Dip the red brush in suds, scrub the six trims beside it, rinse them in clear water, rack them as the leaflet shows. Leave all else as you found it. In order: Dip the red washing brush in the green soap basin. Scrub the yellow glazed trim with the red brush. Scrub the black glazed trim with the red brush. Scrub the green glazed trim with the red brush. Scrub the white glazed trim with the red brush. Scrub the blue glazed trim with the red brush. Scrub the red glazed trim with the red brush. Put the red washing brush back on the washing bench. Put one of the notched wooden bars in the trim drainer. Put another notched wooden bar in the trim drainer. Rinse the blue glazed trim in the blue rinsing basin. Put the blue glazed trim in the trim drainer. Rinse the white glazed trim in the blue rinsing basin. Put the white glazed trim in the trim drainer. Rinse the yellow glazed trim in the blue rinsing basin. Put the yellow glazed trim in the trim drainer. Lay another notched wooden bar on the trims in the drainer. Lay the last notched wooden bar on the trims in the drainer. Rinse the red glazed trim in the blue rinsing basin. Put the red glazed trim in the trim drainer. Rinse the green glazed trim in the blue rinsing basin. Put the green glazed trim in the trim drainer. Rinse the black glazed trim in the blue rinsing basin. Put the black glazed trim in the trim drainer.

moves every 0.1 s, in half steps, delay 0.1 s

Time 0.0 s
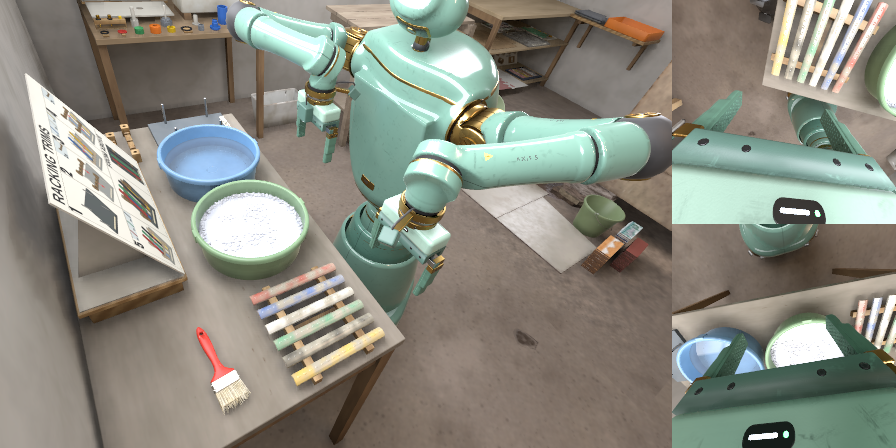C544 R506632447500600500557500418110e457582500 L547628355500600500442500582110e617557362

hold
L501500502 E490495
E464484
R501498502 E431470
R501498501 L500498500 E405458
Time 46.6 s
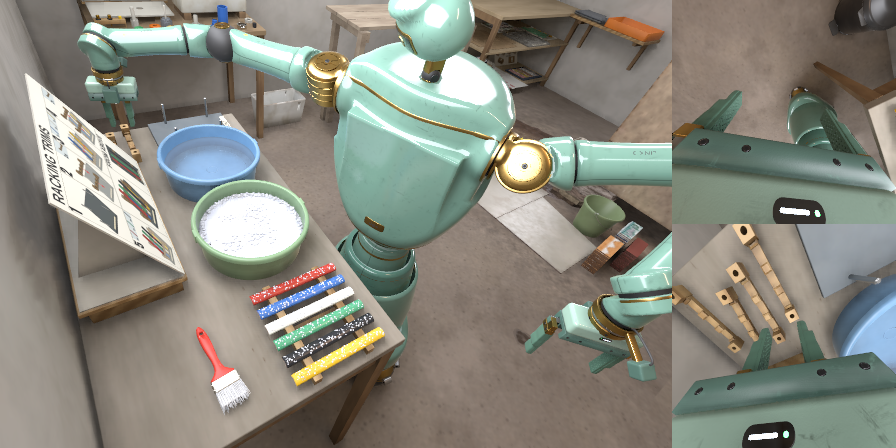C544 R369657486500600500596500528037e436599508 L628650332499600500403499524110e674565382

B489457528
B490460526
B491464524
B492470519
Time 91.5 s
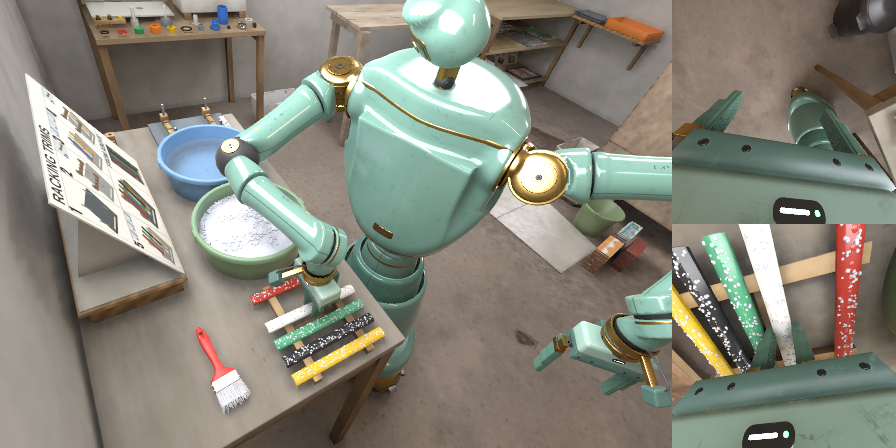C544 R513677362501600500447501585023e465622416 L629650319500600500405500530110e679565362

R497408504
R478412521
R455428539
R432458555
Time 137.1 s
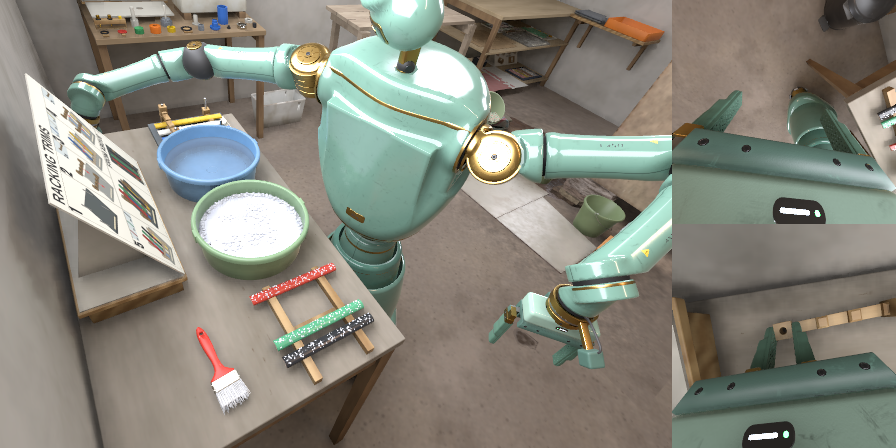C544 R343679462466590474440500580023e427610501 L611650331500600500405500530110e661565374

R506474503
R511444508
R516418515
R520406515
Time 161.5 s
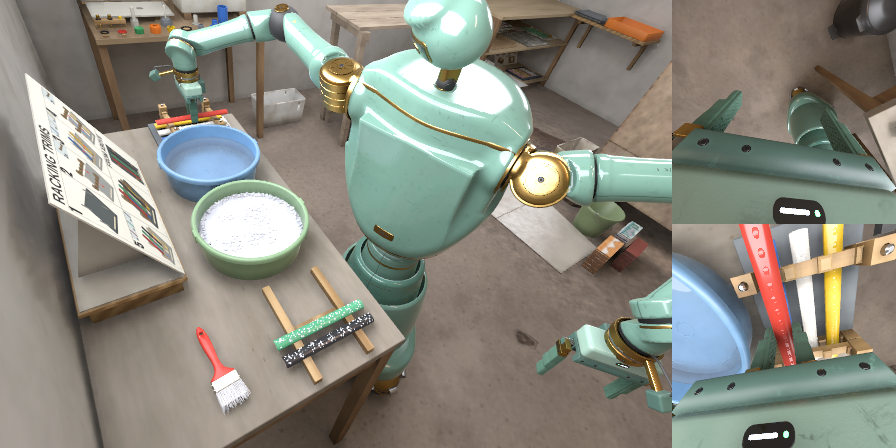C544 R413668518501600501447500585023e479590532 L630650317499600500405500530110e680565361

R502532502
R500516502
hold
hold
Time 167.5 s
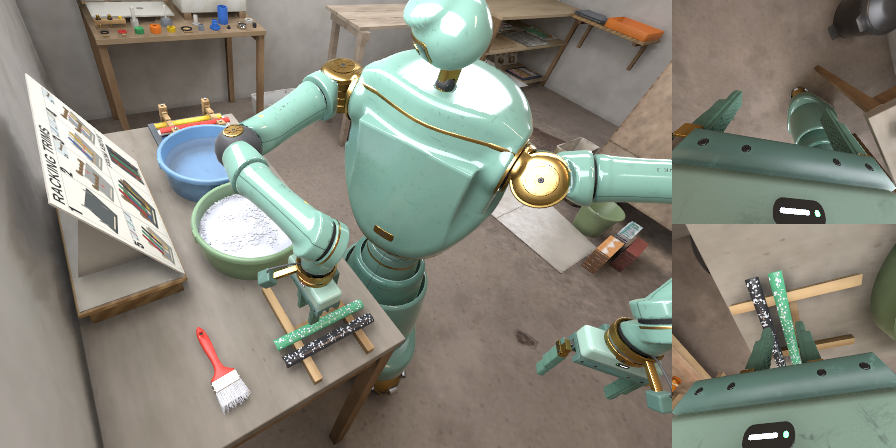C544 R512665350500600500447500585032e469613407 L630650317500600500405500530110e680565361

R540572525
R528566517e511540506
R512556510e505520505
R503544505e503516505
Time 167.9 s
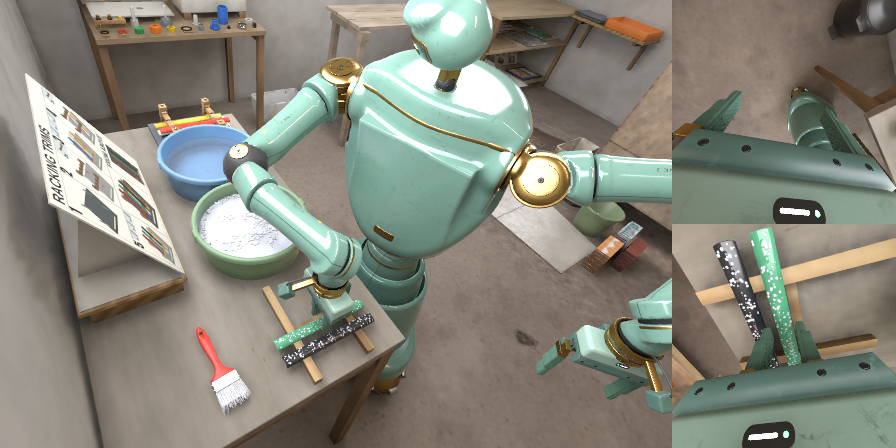C544 R518679354500600500447500585032e472622408 L630650317500600500405500530110e680565361

R500526500e501512504
R500508500e502504502
Re500500502
hold
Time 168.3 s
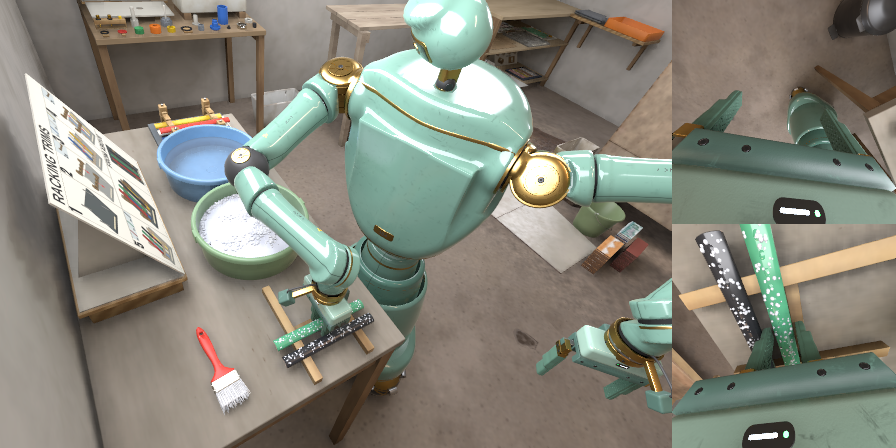C544 R518683354500600500447500585032e472623409 L630650317500600500405500530110e680565361

hold
R500500500500502500468
hold
hold
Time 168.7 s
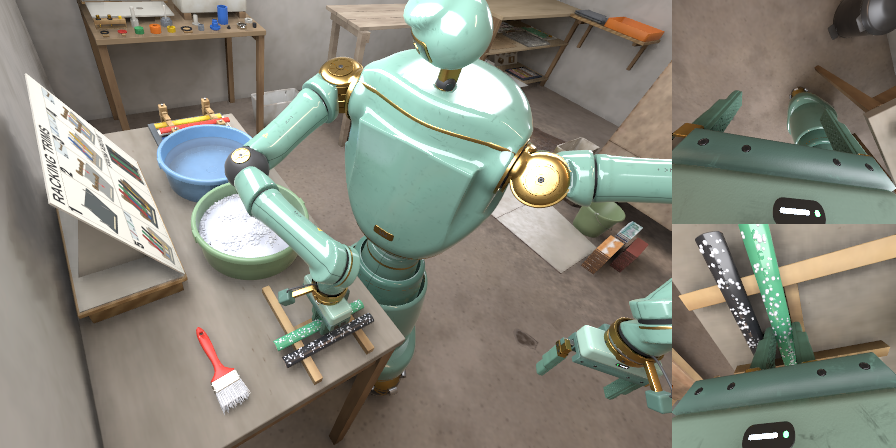C544 R518683354500600500448500585023e472623409 L630650317500600500405500530110e680565361

hold
hold
hold
R500472502
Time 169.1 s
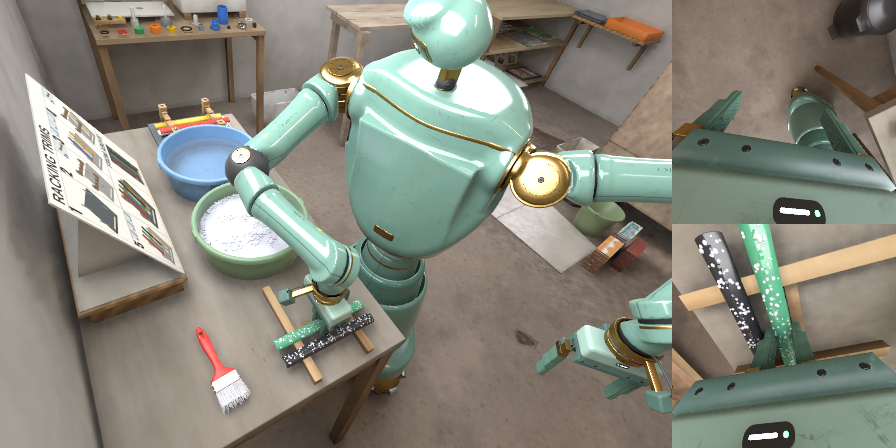C544 R518683354500600500448500585023e472623409 L630650317500600500405500530110e680565361

R500442502
R500418500
R497408504
R481410519
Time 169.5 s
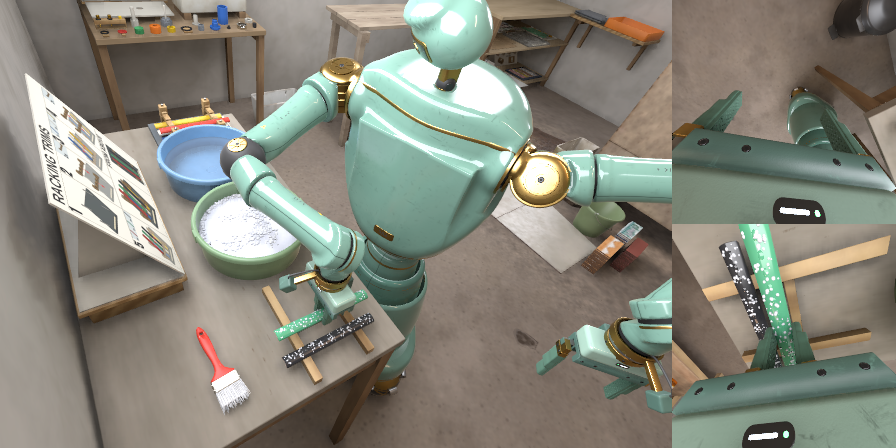C544 R518667354500600500448500585023e470614407 L630650317500600500405500530110e680565361

R459426538
R436456556
R422484566
R417498571
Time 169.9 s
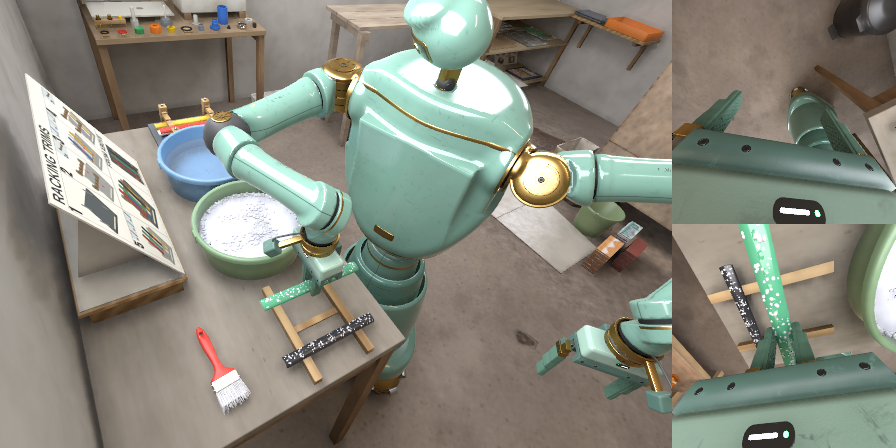C544 R504657366500600499448501585023e458608418 L630650317499600500405499530110e680565361

R418500573
R420500578
R423500582
R425502584
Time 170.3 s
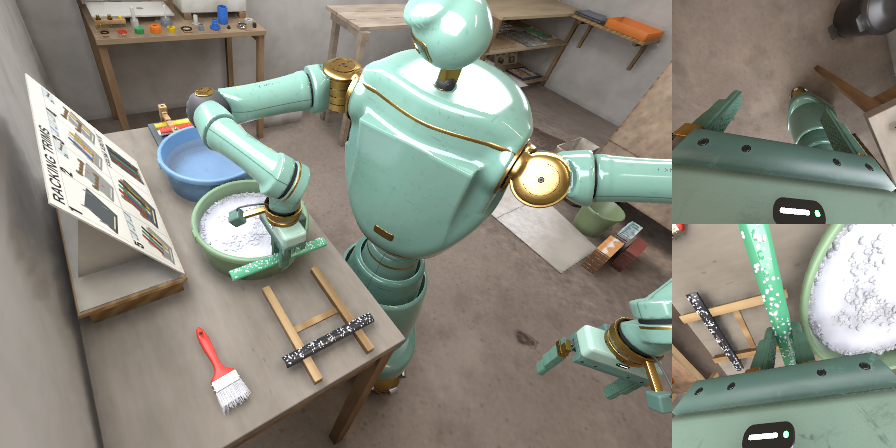C544 R487657383500600499448501585023e446606439 L630650317499600500405499530110e680565361

R429502585
R432502588
R436500588
R436500590
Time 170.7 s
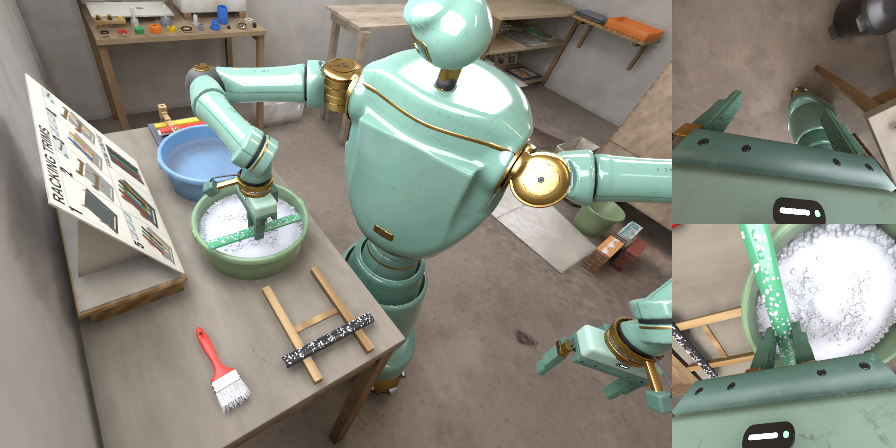C544 R473657402500600500448500585023e441604463 L630650317499600500405499530110e680565361

R435502592
R435502592
R438500591
R440500591
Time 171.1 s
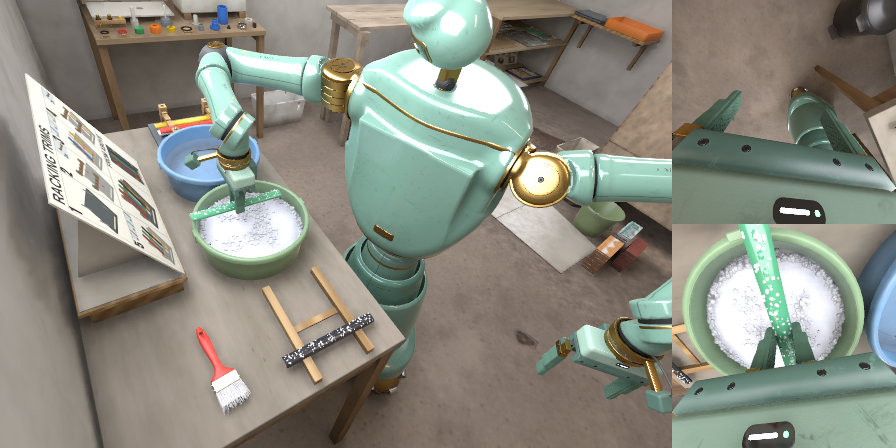C544 R461657419500600500448500585023e445601489 L630650317499600500405499530110e680565361

R441500593
R447500596500500500500
R449498597
R452498599
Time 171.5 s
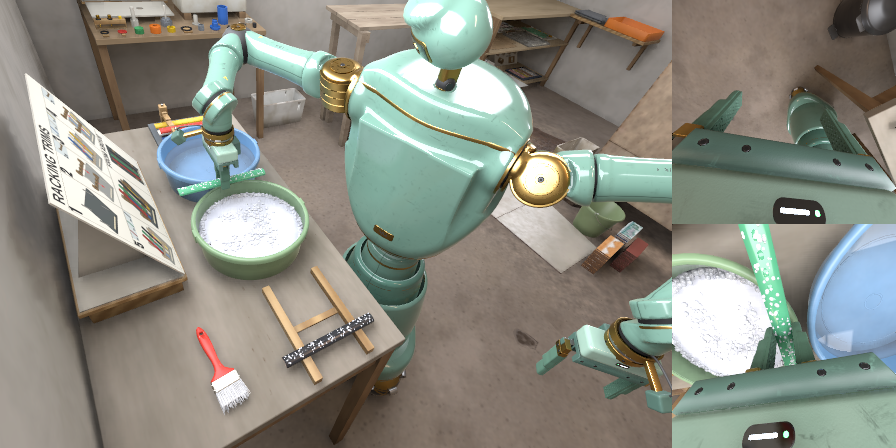C544 R448657442500600499448501585023e456596511 L630650317499600500405499530110e680565361

R456500600
R460500601
R462502601e563484556
R469520588e553492544
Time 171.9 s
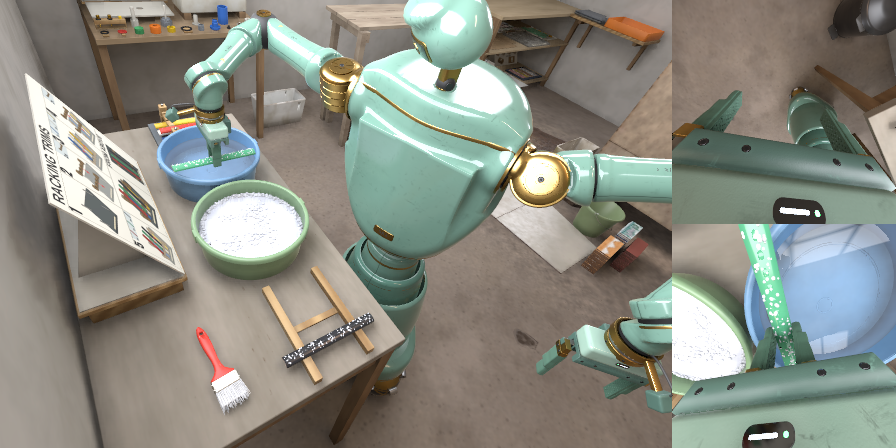C544 R440658463501600500448501585023e470592526 L630650317499600500405499530110e680565361

R476544567e534498526
R485568538e509504508
R493582515e491512494
R489574514
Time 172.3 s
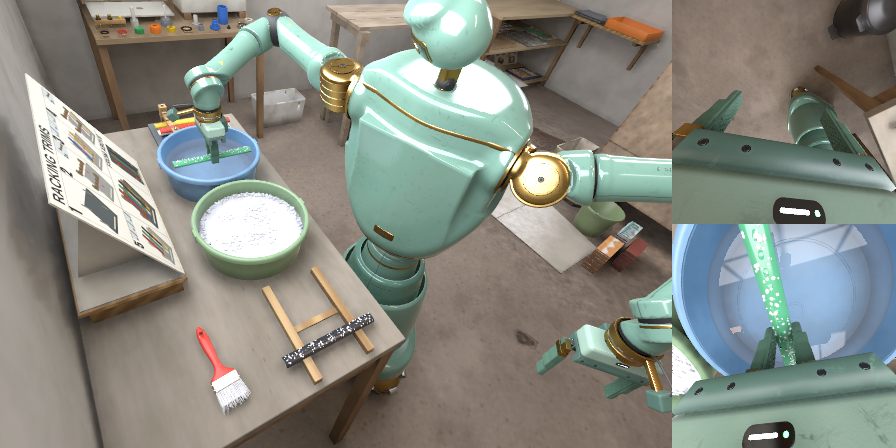C544 R437673471501600500448500585023e473592528 L630650317500600500405500530110e680565361

R481554527
R477528541
R479508539
R494500509
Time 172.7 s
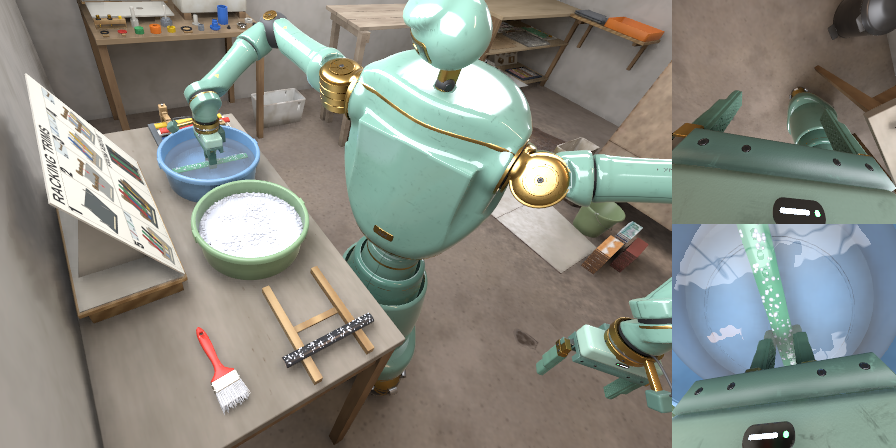C544 R433678478501600500448500585023e473593529 L630650317500600500405500530110e680565361

R515498474
R525498460
R522498465
R505500495
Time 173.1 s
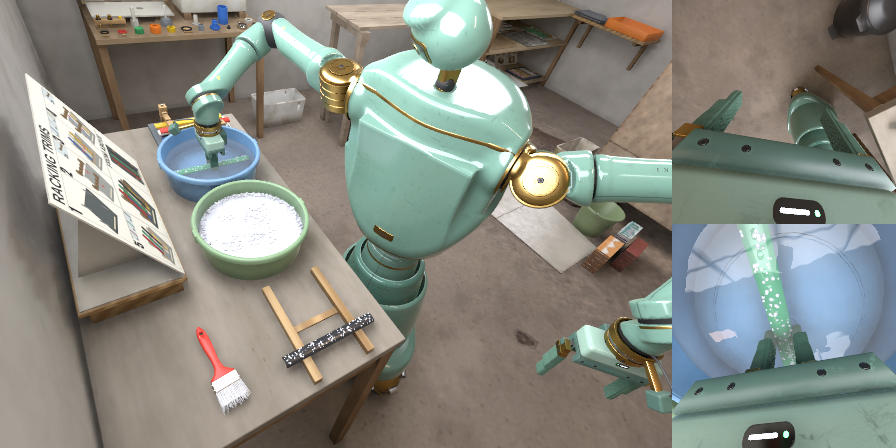C544 R437678472500600500448500585023e471593527 L630650317500600500405500530110e680565361

R485500526
R475500540
R475500538e512502510
R486500524
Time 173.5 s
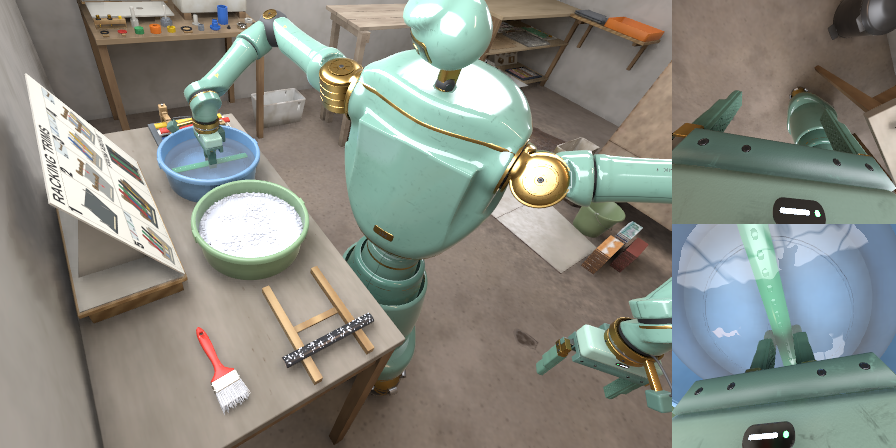C544 R432678479500600500448500585023e473592528 L630650317499600500405500530110e680565361

hold
hold
R500498500
R502498498
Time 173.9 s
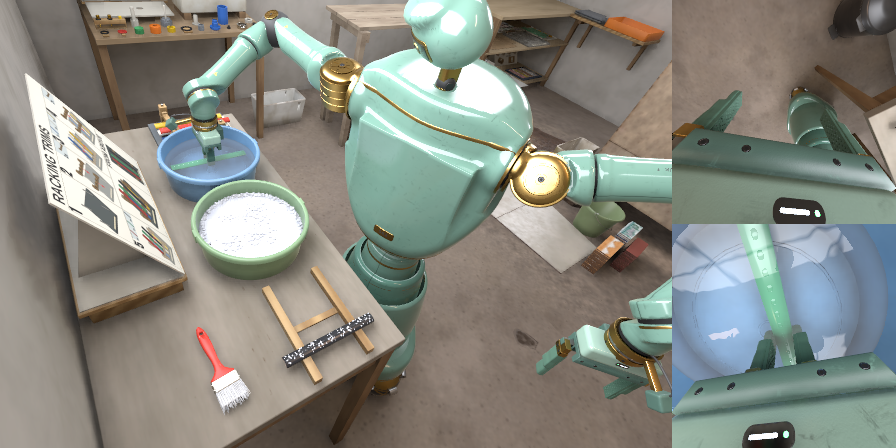C544 R432678479500600500448500585023e474593529 L630650317500600500405500530110e680565361

R511498482
R522498465
R526498458
R522498465
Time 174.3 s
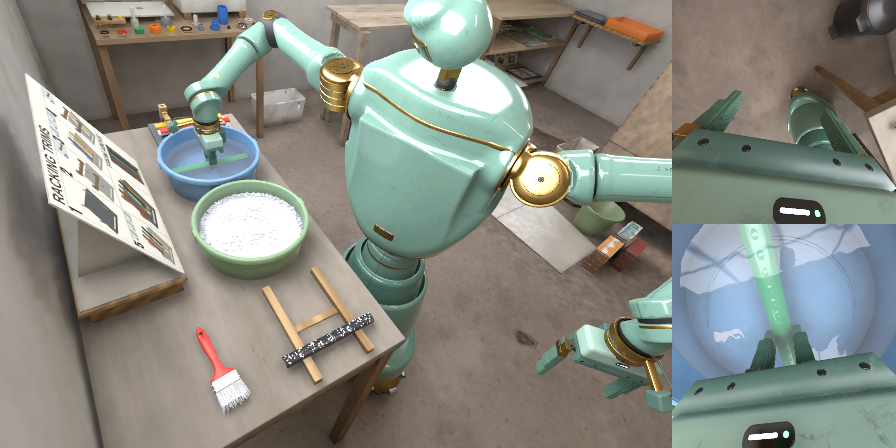C544 R436678473500600500448500585023e472593527 L630650317500600500405500530110e680565361

R505492495
R486484522
R486470522
R494460511
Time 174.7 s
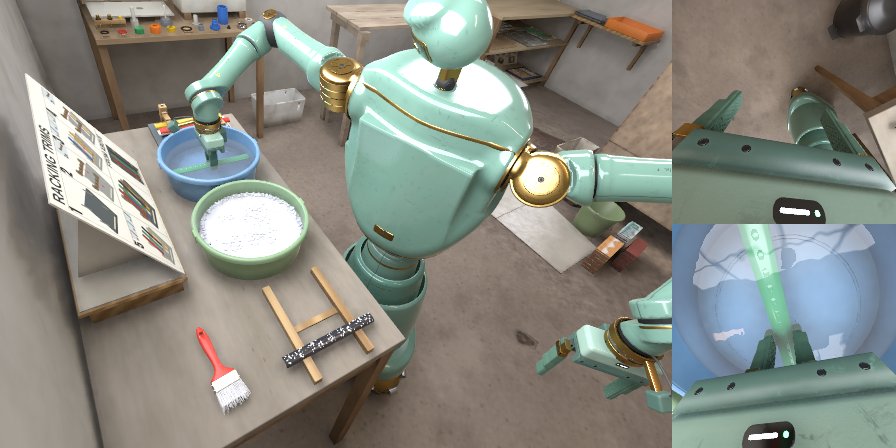C544 R435675475500600500448500585023e473592528 L630650317500600500405500530110e680565361

R500466502
R500478500e507502505
R500484500
R500486500
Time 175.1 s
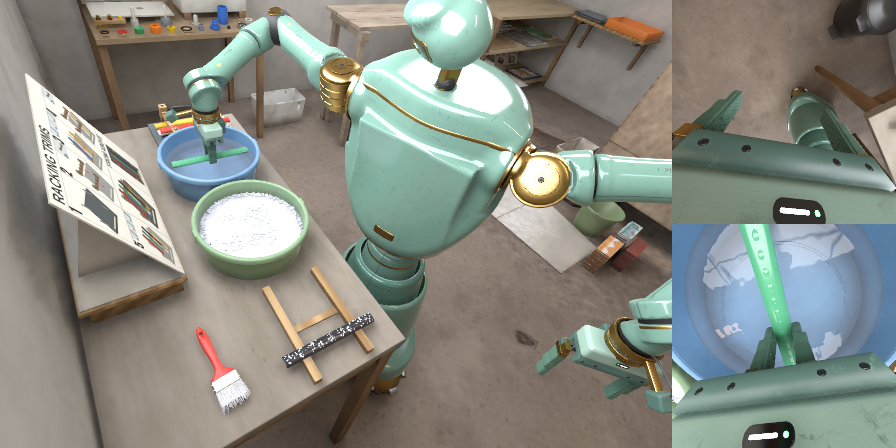C544 R435669475500600500448500585023e475591530 L630650317500600500405500530110e680565361

R500486500
R500484500
R500484500
R502486500
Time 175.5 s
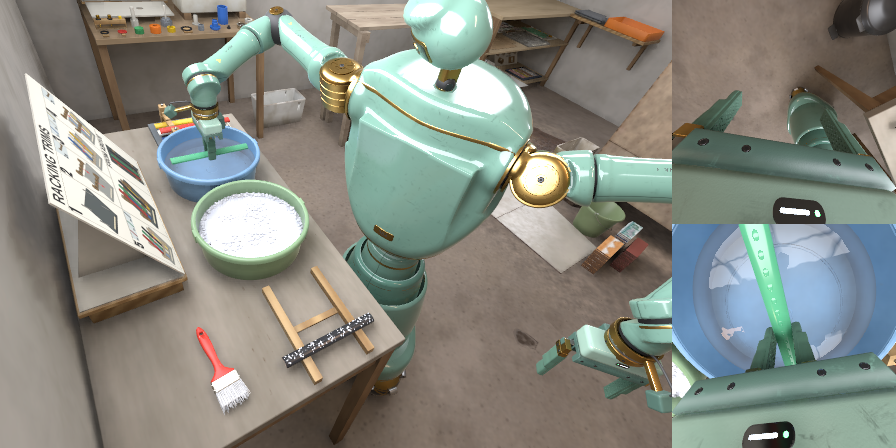C544 R434666475500600500448500585023e475591530 L630650317500600500405500530110e680565361

R502486500
R500484500
R500484500
R500484500
